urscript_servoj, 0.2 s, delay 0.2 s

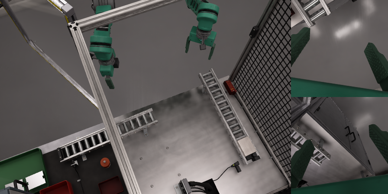R joints 21 -64 72 111 80 -165 -3, 255 -315 224, 5 6 -100, -87 50 -1, 104. L joints -21 -32 40 118 110 162 -98, 312 107 200, 13 -9 -99, -74 -67 -4, 104. Torso joints 457. Base. Camera 899 -443 1387, -38 17 -91, 44 90 -2
servoj([0.3683, -1.1101, 1.2518, 1.9448, 1.3994, -2.8801, -0.0607]) # right
rq_move(0) # right
servoj([-0.3650, -0.5580, 0.7060, 2.0517, 1.9220, 2.8222, -1.7071]) # left
rq_move(0) # left
set_torso([0.457])
set_base([0.000, 0.000, 0.0000])

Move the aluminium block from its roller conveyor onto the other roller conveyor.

servoj([0.3683, -1.1101, 1.2535, 1.9431, 1.3990, -2.8796, -0.0610]) # right
servoj([-0.3641, -0.5577, 0.7069, 2.0508, 1.9219, 2.8225, -1.7084]) # left
set_base([0.008, 0.017, 0.1937])
